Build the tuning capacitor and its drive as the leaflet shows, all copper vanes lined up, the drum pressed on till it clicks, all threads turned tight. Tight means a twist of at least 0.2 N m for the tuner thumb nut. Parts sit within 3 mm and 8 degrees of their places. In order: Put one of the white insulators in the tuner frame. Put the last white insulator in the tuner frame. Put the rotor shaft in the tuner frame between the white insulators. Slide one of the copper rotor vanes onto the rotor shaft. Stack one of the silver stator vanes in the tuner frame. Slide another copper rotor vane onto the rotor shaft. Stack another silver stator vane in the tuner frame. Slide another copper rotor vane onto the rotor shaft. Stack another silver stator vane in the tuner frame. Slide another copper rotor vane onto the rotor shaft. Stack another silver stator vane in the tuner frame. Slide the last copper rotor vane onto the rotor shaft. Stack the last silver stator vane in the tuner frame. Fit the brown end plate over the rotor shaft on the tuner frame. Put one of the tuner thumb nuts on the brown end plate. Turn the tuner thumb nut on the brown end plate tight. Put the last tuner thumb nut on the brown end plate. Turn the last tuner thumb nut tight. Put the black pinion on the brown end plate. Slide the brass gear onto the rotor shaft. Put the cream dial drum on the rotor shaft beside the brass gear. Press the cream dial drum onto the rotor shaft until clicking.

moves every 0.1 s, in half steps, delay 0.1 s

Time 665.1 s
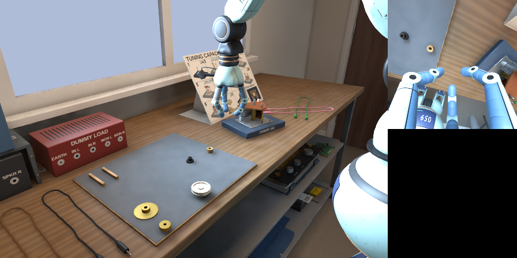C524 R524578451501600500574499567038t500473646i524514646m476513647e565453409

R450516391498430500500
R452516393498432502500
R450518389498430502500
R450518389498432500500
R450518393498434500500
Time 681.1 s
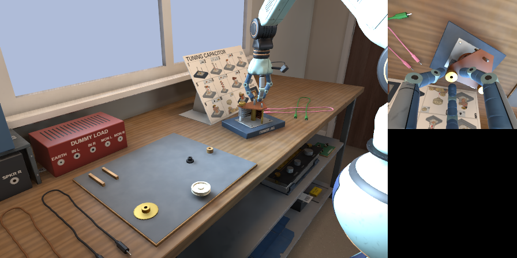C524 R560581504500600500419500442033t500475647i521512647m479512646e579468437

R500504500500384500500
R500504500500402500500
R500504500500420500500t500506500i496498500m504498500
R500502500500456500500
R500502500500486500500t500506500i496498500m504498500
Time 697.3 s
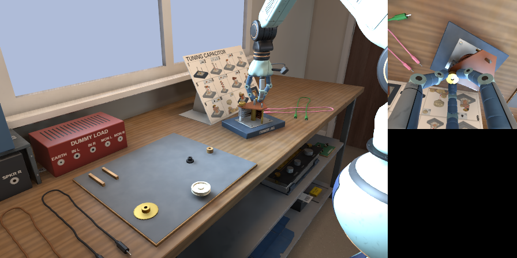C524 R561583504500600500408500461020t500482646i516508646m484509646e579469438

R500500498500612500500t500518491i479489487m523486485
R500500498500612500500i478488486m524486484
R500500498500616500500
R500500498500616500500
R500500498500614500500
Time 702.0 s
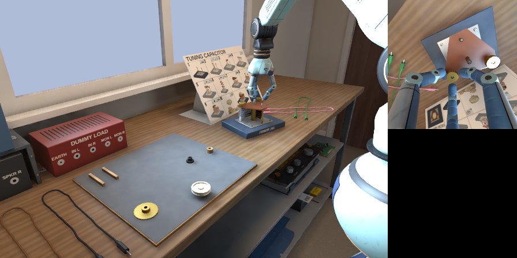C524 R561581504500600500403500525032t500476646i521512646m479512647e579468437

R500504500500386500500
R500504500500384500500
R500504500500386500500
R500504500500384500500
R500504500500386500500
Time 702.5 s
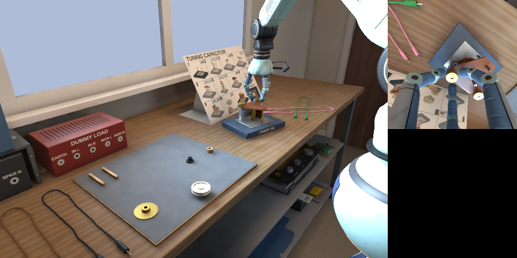C524 R561582504500600500434500425032t500476646i521512646m479512647e579469437

R500504500500404500500
R500504500500422500500t500505500i497498500m504497500
R500504500500456500500
R500502500500484500500t500505500i497498500m504498500
Rt500499500i497498500m505498500
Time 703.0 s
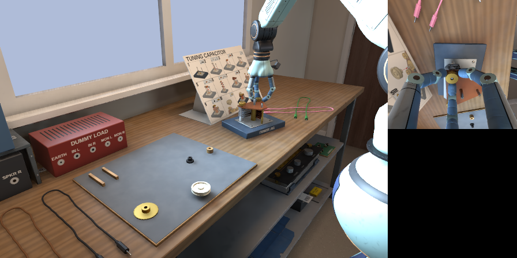C524 R561583504500600500507500400026t500479647i519511646m482510647e579469438

Rt500499500i497498501
Ri496498501m500500499
Rt500508497i492496496m509495495
R500500500t500515494i484491490m517490490
Rt500516493i483491489m519489489
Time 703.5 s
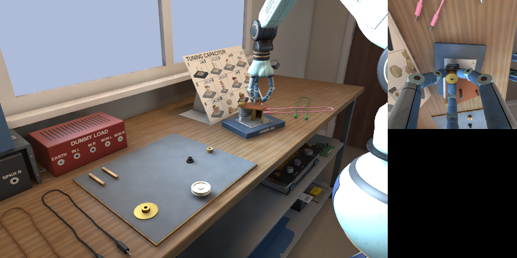C524 R561583504500600500508500400023t500479647i516509647m483509646e579469438

Rt500514494i485491491m517490491
hold
hold
R500500500500532500500
R500500500500566500500
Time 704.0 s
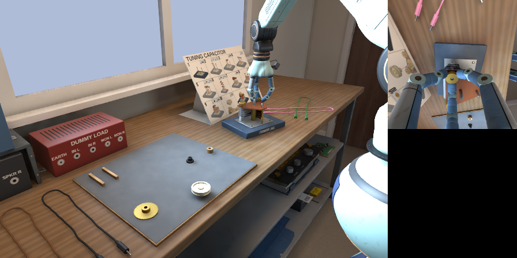C524 R561583504500600500508500400020t500481646i515509646m485509646e579469438

R500500500500590500500
R500500500500608500500t500514493i484491490m517490490
R498498500500614500500t500516492i481490489m520488488
R498498500500616500500t500518491i479489487m522487486
R500498500500618500500t500519490i478488486m522486485
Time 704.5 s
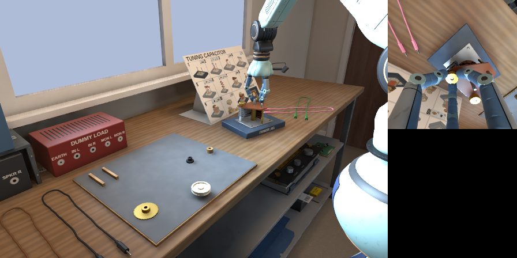C524 R560583504500600500429500429020t500481646i516508646m485509646e579469438

R500498500500616500500
R500498500500618500500
R500498500500618500500
R500498500500618500500
R500498500500620500500
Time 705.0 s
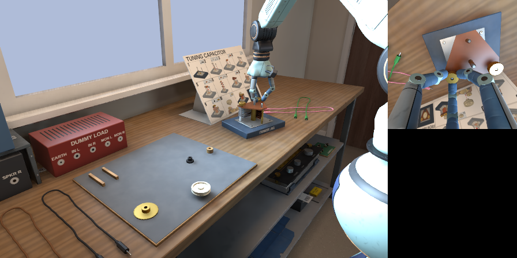C524 R560583504500600500405500532019t500481646i515509646m485509646e579469438

R500498500500616500500
R500498500500618500500
R500498500500618500500
R500498500500616500500
R500498500500618500500
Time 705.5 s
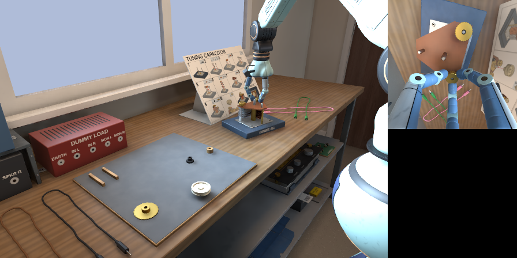C524 R561583504500600500487500599019t500481646i515509646m485509646e579470438

R500498500502616500500
R500498500502616500500
R500498500500618500500
R500498500500618500500
R500498500502614500500
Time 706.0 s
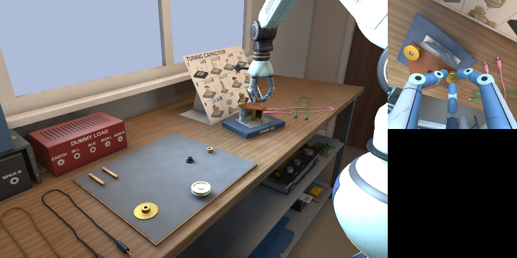C524 R561583504500600500584500554019t500482646i515509646m485509646e579470438

R500498500502616500500
R500498500500616500500
R500498500500600500500
R500498500500578500500t500514493i483492491m517489490
R500496500500544500500t500505498i494498497m506495497
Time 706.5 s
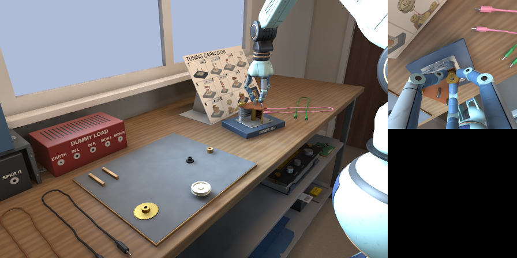C524 R561583504500600500589500455019t500482646i516507646m486510646e579469438

R500496500500516500500t500499500i500501500m498499500
Rt500497500i502503500m496500500
Rt500496500i502503500m496501500
hold
Ri502501500m497501500
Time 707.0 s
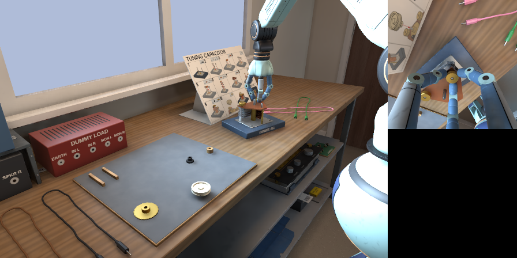C524 R561583504500600500578500438026t500478646i519509646m483512646e579469438

Rt500499500i502501500
Rt500499500i501502500m497500500
R500494500
R500488502500496500500
R500490502500472500500i501500500
R500498500500444500500
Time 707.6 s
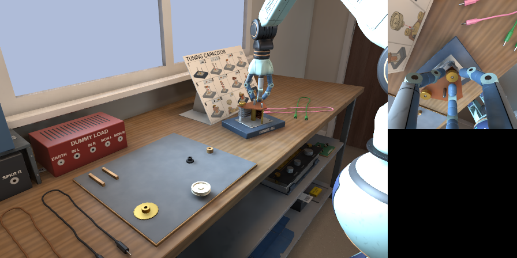C524 R561582504500600500579500439032t500476646i521512646m479512646e579469437

R498502500500420500500
R498504500500406500500
R500506500500398500500
R502506500500398500500
R500506500500412500500
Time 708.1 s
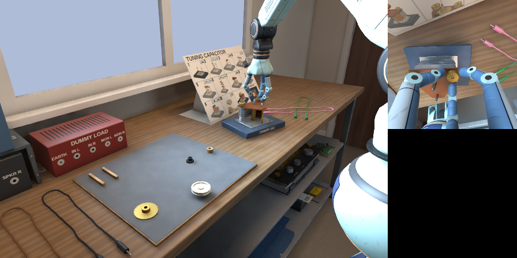C524 R560582504500600500600500509032t500476646i521512646m479512646e579469437

R500506500500434500500t500504500i496498500m504497500
R500504500500462500500
Rt500504500i496498500
R500500500500498500500t500504500i496498500m504498500
Rt500502500i498499500m501500500
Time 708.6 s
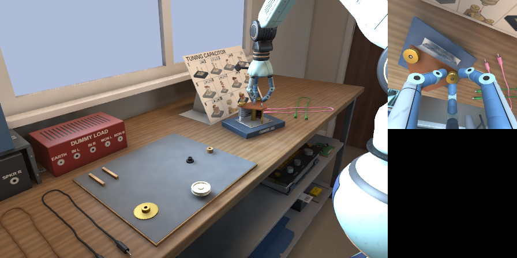C524 R561583504500600500582500558025t500480646i518510646m482510647e579469438

Rt500505498i493496497m508496497
Rt500510495i487493493m514492492
Rt500513494i484491491m517490490
Rt500512494
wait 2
Rt500517491i479488486m522487485
Rt500518490i478487485m524486484
R500498500500502500500i477487485
Rm524485484
R500498500500504500500
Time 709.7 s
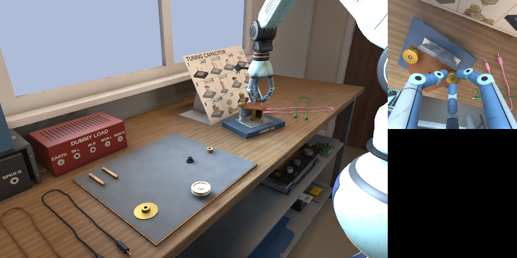C524 R561583504500600500582500557019t500482645i515508645m484509646e579469438

R500498500500506500500
R500498500500514500500
R500498500500524500500
R500498500500532500500
R500498500500536500500t500519490i475488484m524483483
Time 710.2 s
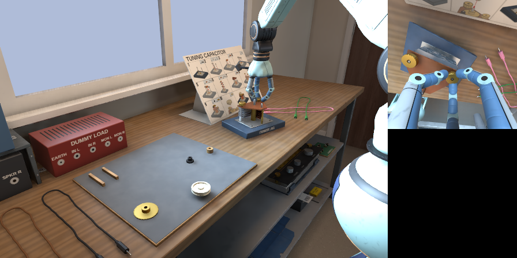C524 R561583504500600500589500545019t500482645i516507645m485510646e579470438

R500498500500536500500t500518490i476489485m522483484
R500498500500536500500t500521488i473488482m525481481
R500498500500536500500t500523487i470486479m528479478
R502498500500538500500t500526484i467485475m530478474
R502498500500538500500
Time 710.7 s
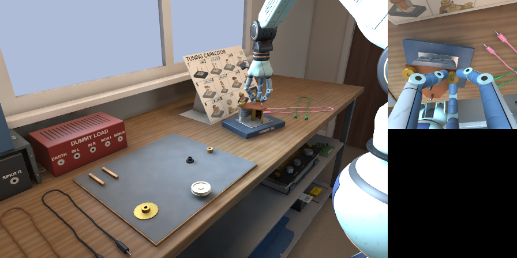C524 R561583504500600500599500512019t500482645i516507645m485510646e579470438

R500498500502536500500t500523486i470487479m527479478
R500498500502534500500t500526484i467485476m530478475
R502498500500534500500m530477474
R502498500500530500500
R502498500500526500500i467486476m529477474
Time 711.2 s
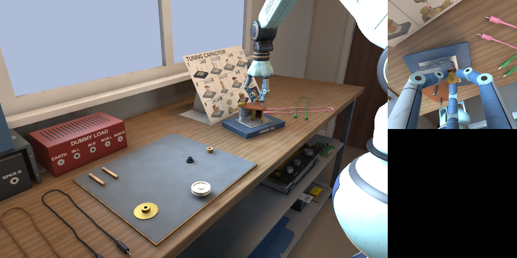C524 R561583504500600500598500479019t500483645i515507645m485510645e579469438

R500498500500520500500
R500498500500514500500
R502498498500510500500
R502498498500510500500
R502498500500510500500
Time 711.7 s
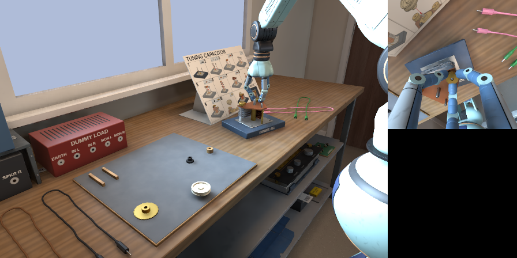C524 R561583504500600500594500465019t500482645i515507645m485510645e579469438

R502498500500510500500
R500498498500508500500
R500498498500508500500i467487476m529476474
R502498500500510500500
R502498500500510500500
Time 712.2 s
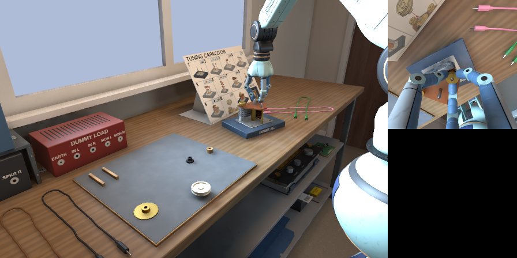C524 R561583504500600500590500457019t500482645i515507645m485510645e579469438

R500498498500510500500
R500498498500510500500
R502498498500510500500
R502498498500510500500
R500498498500510500500
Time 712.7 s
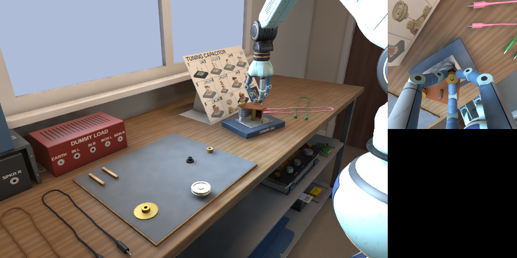C524 R561583504500600500586500449019t500482645i515508645m485509645e579469438

R500498498500510500500
R502498498500510500500m528475474
R502498498500510500500
hold
hold
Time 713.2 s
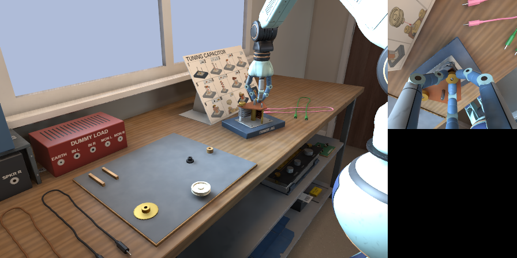C524 R561583504500600500582501442019t500482645i515507645m485509645e579469438

Rt500520489i475489484m524483483
R500496498t500507497i490496496m508493496
Rt500499500i501501500m499500500
R500496500t500497500i502502500m497501500
Ri502502499m497501499
Rt500499499
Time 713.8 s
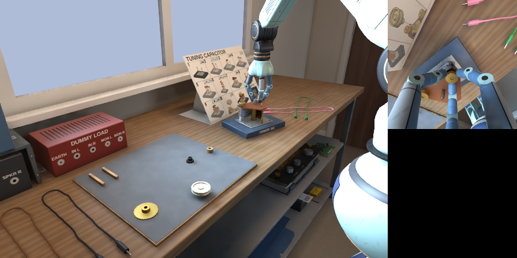C524 R561583504500600500581500442024t500479646i517508646m483510646e579469438

Ri501501500m499501500
Ri501501500
Rt500499501i502502501m498501501
R500494498t500498501i502502501m498501501
R498488498500496500500t500498501i502502501
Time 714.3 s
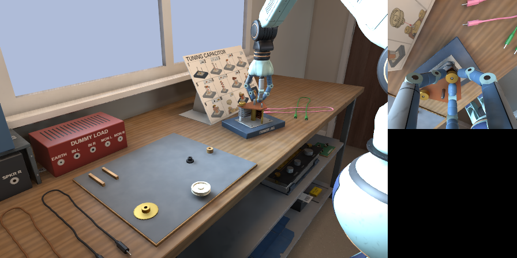C524 R561583504500600500581500442027t500478645i519510645m481511646e579469438

R498490500500474500500
R500498500500448500500
R500504500500424500500m499500500
R500504500500408500500t500499500
R500504500500402500500
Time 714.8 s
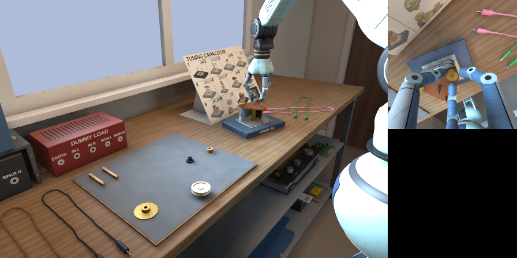C524 R561582504500600500597500475031t500476646i521512646m480512646e579468437

R500506500500406500500
R500506500500418500500
R500506500500434500500t500504500i496498500m504498500
R500504500500462500500
Rt500504500m504498500
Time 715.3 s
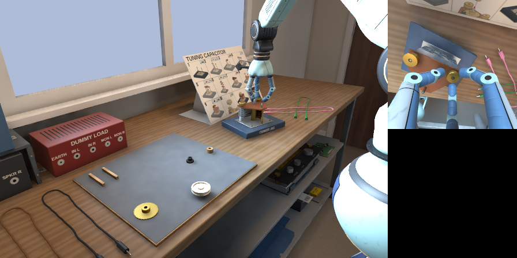C524 R561583504500600500585500553031t500476646i520511646m479512646e579469437

Rt500504500i500501500m504498500
Rt500504500i501500500m504498500
Rt500501500i497498499m503498499
Rt500506497i489494496m509494495
Rt500511494i483490491m516491490
Rt500512494i483490491m517491490
Ri484491491
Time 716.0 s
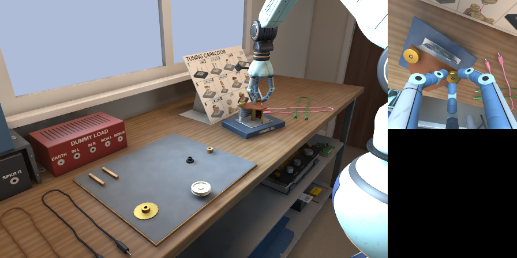C524 R561583504500600500582500557020t500482646i517509646m484508646e579469438

Rm516491491
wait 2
Rt500516491i478487486m522488485
Rt500518490i476487485m524487484
hold
R500498500500502500500i476486485
R500498500500504500500
R500498500500506500500
R500498500500512500500
R500498500500516500500
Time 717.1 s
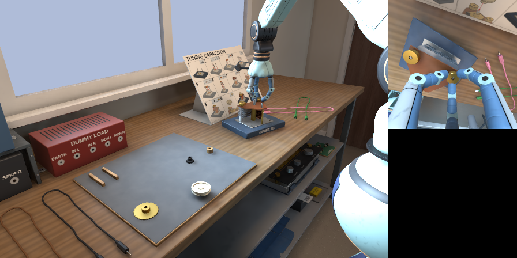C524 R561583504500600500584500554019t500483645i516509646m485508646e579469438

R500498500500522500500
R500498500500526500500
R500498500500528500500t500519490i473488483m524484483
R500498500500528500500t500521488i469488480m526482480
R498498502500526500500t500524486i465487476m528479477
